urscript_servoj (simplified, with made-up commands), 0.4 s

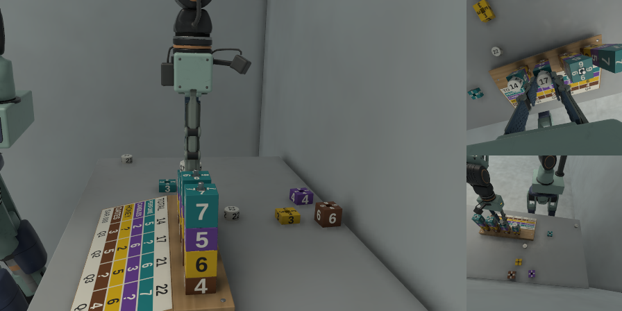R joints 73 42 51 103 -40 54 3, 428 -285 985, 0 0 -100, -13 -99 0, 33. Torso joints 417. Base. Camera 308 -993 1197, 25 93 -27, 97 -25 4
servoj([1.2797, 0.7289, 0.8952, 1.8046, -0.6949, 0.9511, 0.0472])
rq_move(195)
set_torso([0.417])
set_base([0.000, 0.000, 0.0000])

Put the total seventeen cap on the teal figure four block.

servoj([1.2784, 0.7303, 0.8934, 1.8050, -0.6962, 0.9493, 0.0481])
rq_move(167)
